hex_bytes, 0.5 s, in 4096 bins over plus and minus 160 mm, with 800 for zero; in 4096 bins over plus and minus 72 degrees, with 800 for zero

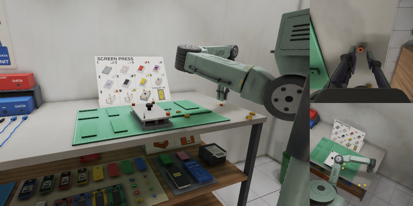R 389 231 932, -1 100 -1, 93 1 36, 26. Base. Camera 284, 0 28 96, 100 -1 0

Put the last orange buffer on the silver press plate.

80C7EA8E67F9805805C81800800800
